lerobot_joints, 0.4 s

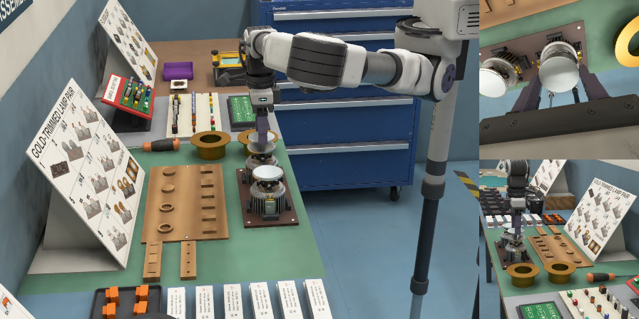R joints -42 107 90 131 76 79 95, 564 -152 133, -1 0 -100, -5 -100 1, 62. Torso joints 590. Base. Camera 766 1242 741, -10 -90 -43, -99 12 -2
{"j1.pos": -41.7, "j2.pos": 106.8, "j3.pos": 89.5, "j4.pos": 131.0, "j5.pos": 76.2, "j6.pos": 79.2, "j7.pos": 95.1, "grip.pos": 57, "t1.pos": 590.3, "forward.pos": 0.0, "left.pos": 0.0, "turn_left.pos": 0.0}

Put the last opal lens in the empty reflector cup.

{"j1.pos": -40.9, "j2.pos": 105.5, "j3.pos": 92.6, "j4.pos": 131.2, "j5.pos": 79.3, "j6.pos": 77.7, "j7.pos": 94.4, "grip.pos": 51, "t1.pos": 590.3, "forward.pos": -0.1, "left.pos": 0.0, "turn_left.pos": 0.0}
